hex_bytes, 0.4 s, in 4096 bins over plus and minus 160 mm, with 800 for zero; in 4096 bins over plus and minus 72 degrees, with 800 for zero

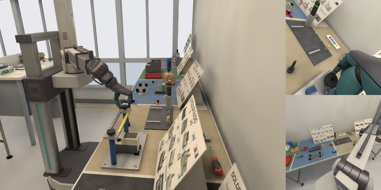R -103 416 996, 0 100 0, 97 0 23, 14, tips 15 24 122, 15 69 123, 6 36 86, -8 31 78, -18 32 70. Base. Camera 587, -1 34 94, 100 3 0

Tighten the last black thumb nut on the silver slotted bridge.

80080080080480482DFFF81084D7D88157AB7E47FA7EA7CC8007F47D180B7F17C7800800800
